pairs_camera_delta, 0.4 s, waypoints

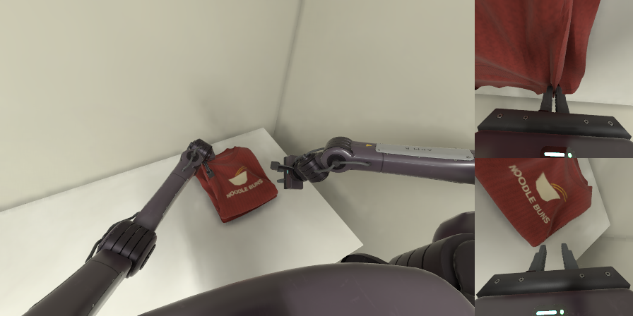R 168 69 690, -21 21 96, 5 -97 22, 30. L -172 21 845, -19 24 95, -91 32 -26, 6. Base. Head -15 50. Camera 1536, 0 -64 -77

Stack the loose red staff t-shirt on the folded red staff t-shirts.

R: position x=+0 y=+0 z=+0 rotation rx=+0.2 ry=-0.2 rz=-0.7 | L: position x=-4 y=-5 z=-12 rotation rx=+0.2 ry=-0.2 rz=+0.1 grip=-6 | base forward=+0 left=+0 turn_left=+0.0 | head pan=+0.1 tilt=+0.1
